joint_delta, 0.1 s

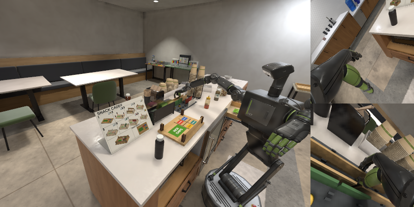R joints 10 105 -55 64 97 -20 39, 290 -827 258, 6 -9 -99, 50 -86 11, 21, tips 15 29 124, 24 65 126, 6 65 125, -10 40 66, -22 39 59. L joints 113 70 -77 120 86 -92 48, 419 288 503, 0 1 -100, -100 1 0, 96, tips 15 12 123, 21 -106 124, 4 -106 125, -13 -107 122, -28 -104 102. Torso joints 454. Base. Camera 1055 518 888, -30 -85 -43, -95 32 4

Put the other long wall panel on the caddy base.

R502500499499503499497491t500505500i500494500m500495500r500500500l501500500 Lt500500500 B500500500
